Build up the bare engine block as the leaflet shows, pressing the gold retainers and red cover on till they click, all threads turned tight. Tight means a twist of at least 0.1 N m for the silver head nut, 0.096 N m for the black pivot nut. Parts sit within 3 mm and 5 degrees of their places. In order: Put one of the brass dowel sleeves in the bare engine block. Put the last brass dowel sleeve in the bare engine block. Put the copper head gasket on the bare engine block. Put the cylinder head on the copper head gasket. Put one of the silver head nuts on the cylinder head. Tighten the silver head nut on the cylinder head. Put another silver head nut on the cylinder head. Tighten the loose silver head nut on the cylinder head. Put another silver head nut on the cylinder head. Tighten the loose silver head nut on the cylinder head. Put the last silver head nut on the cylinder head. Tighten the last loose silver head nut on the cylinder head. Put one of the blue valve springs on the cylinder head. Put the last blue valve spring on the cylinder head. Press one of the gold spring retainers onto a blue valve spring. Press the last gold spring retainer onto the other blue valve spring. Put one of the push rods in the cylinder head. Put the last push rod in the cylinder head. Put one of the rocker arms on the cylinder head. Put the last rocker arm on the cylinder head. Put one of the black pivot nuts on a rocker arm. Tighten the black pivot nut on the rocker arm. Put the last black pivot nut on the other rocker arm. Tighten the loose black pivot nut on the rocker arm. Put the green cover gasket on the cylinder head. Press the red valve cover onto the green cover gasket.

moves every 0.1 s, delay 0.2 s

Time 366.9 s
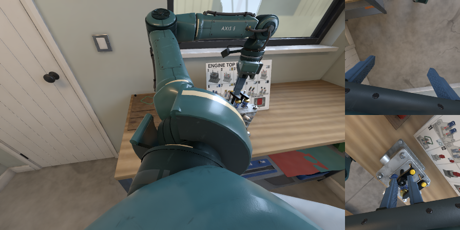C540 R568562359499600500512500599021e493506353 L386560239500600500479500402110e412511170 E423540

R500500500500445500500e503480489
R501500500500444500500
R501499500500445500500
R500500500500446500500
R500500500500446500500
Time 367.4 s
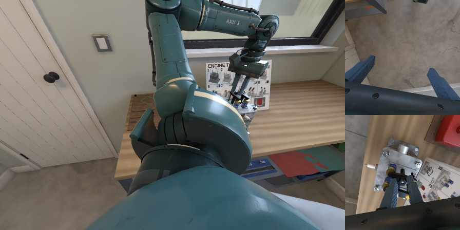C540 R568562359499600501420499560021e495496347 L386560240500600500479500402110e412511170 E423540

R500500499499445500500
R500500500500449499500e503490492
R500500500500468500500
R500500500
hold
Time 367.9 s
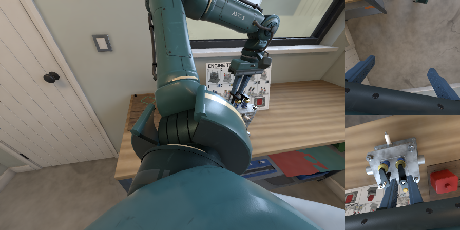C540 R568562359499600500403499475021e497489342 L386560239500600500479500402110e412511170 E423540

R500500500500500500489
hold
hold
R501500500500501499500
R501500500500505499500
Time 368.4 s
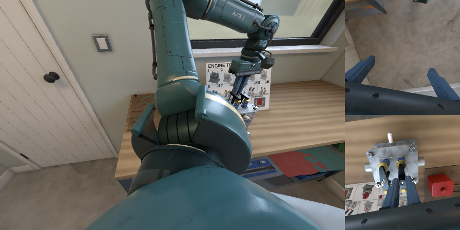C540 R568562359499600500404499474014e497489342 L386560239500600500479500402110e412511170 E423540

R501500500500523500496
R501500500500543500500
R501500500500553499500
R501500500500555499500e494519513
R501500500500555500500
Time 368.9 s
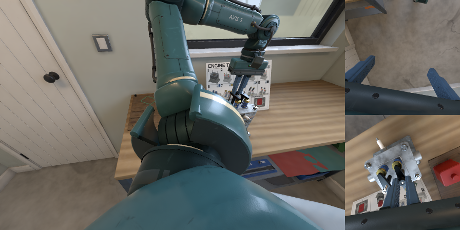C540 R568562358499600500404499527013e495496347 L386560239500600500479500402110e412511170 E423540

R500500500500555500500
R500500500500555499500
R500500500500554499500e498517509
R500500500500553500500
R500500500500555500500
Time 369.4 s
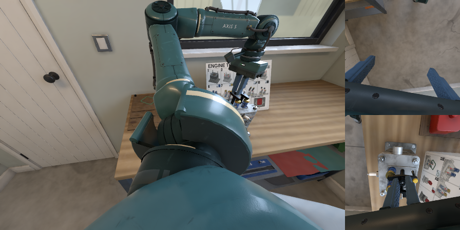C540 R568562358499600500484499599013e493506352 L386560239500600500479500402110e412511170 E423540

R500500500500555500500
R500501500500555500500e500512505
R500501500500554500500
R500501500500554500500
R500501500500554500500
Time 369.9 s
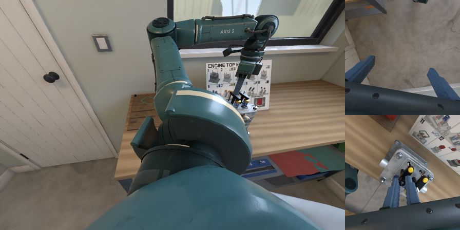C540 R568562359499600501570500571013e493513356 L386560239500600500479500402110e412511170 E423540

R499501500500554500500
R499501500500554500500
R499501500500555500500e499507502
R499501501499554500500
R499501501500550500510
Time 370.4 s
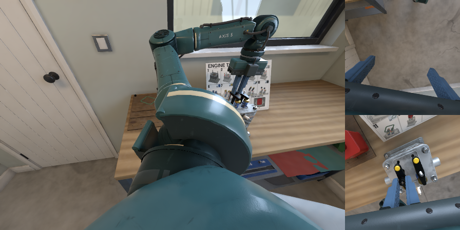C540 R568562358499600501594501467013e494520358 L386560239500600500479500402110e412511170 E423540

R499501501500533500507
R500501500500515500500
R500500499500505500500
hold
hold
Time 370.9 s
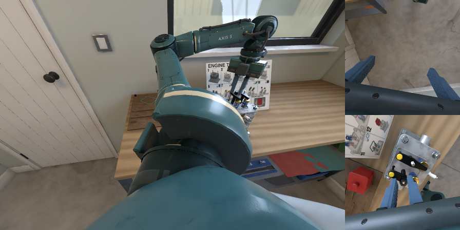C540 R568562359499600501572501431020e494522359 L386560239500600500479500402110e412511170 E423540

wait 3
R500500500500476500500
R500500500500453500500
R500499500500446500500
R500499500500445500500
R501500500500444500500
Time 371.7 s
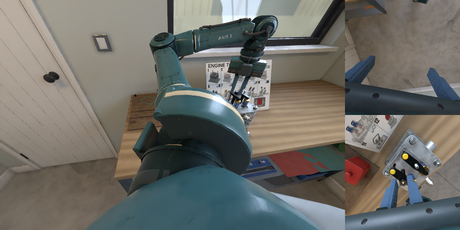C540 R568562358499600500595501469020e494520358 L386560239500600500479500402110e412511170 E423540

R501500500500445500500e499488496
R500500500500445500500
R500500500500445500500
R500500500500445500500
R500500500500444500500e499484493
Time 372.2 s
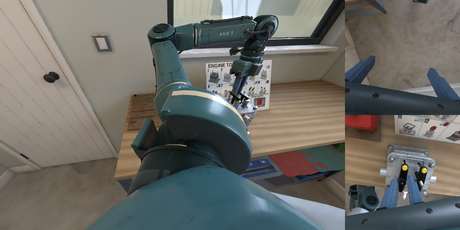C540 R568562358499600501574500567020e493514356 L386560239500600500479500402110e412511170 E423540

R500499500499445500500
R500499500499446500500
R501500500500446500500
R501500500500445500500
R500500499500445500500
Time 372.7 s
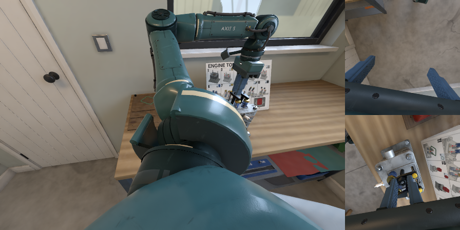C540 R568562359499600500479500598020e493505352 L386560239500600500479500402110e412511170 E423540

R500500500500445500500e503480488
R500500500500445500500
R501499500500445500500
R501500500500445500500
R500500500500449499500
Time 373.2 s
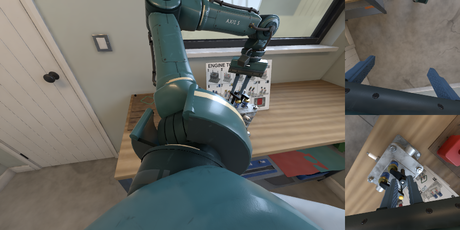C540 R568562359499600501405499531020e495495346 L386560239500600500479500402110e412511170 E423540

R500500500500468499500
hold
R500500500
R500500500499500500489
hold
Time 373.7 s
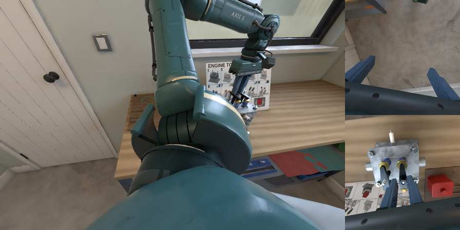C540 R568562359499600501404500471020e496490342 L386560239500600500479500402110e412511170 E423540

hold
hold
R501500500501504500500
R501500500501523500500e498506505
R501500500500544500500
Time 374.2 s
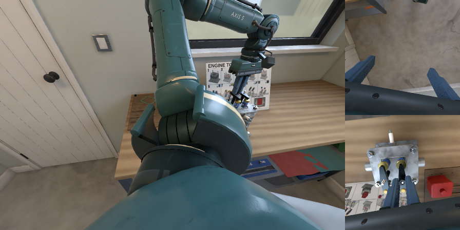C540 R568562359499600500404499472013e497490343 L386560239500600500479500402110e412511170 E423540

R501500500499553499500
R501500500500555499500e495519513
R501500500500555500500
R501500500500555500500
R500500500500555499500
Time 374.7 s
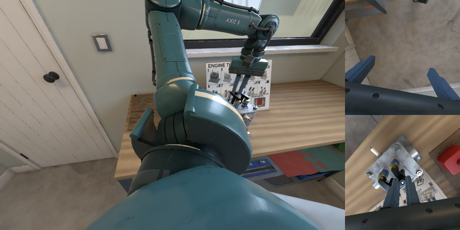C540 R568562358499600500415499553013e494500349 L386560239500600500479500402110e412511170 E423540

R500500500500555499500e498516508
R500500500500554500500
R500500500500554500500
R500500500500554500500
R500500500500555500500e501513506
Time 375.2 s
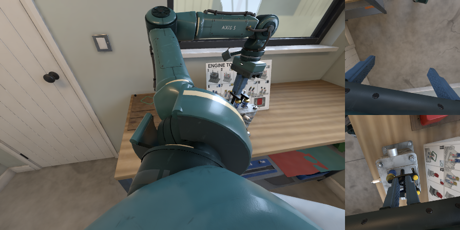C540 R568562358499600500502500600013e493509354 L386560239500600500479500402110e412511170 E423540

R500500500500554500500
R500501500500554500500
R500501500500554500500
R499501500500554500500
R499501500500554500500e500507502
